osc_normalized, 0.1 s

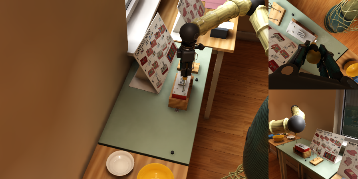R 561 -222 290, -1 0 -100, -44 90 0, 31. Base. Camera 286 888 1393, 31 -60 -74, -91 -42 -4

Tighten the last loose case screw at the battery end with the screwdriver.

[0.000, 0.000, 0.000, 0.000, 0.000, 0.000, 0.62, 0.000, 0.000, 0.000]
